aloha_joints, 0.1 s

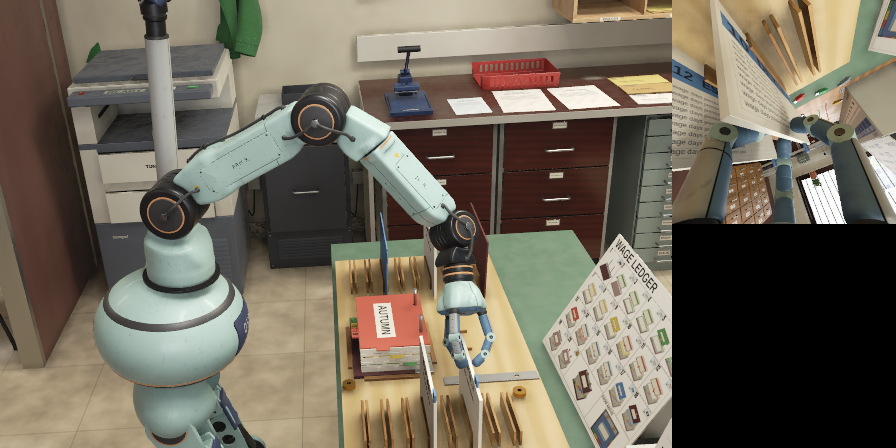R joints 13 49 87 -57 47 91, 553 -289 154, 0 -64 -77, 49 -67 56, 18, tips 0 -18 146, 15 8 145, -14 8 145. Torso joints 321. Base. Camera 309 -1528 1058, 1 90 -44, 100 -4 -5
[0.223, 0.855, 1.517, -1.002, 0.821, 1.593, 0.13, 0.000, -0.018, 0.146, 0.015, 0.008, 0.145, -0.014, 0.008, 0.145, 0.321, 0.000, 0.000, 0.000]

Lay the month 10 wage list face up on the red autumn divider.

[0.223, 0.873, 1.514, -1.014, 0.811, 1.611, 0.11, 0.000, -0.020, 0.147, 0.017, 0.009, 0.146, -0.016, 0.009, 0.146, 0.321, 0.000, 0.000, 0.000]
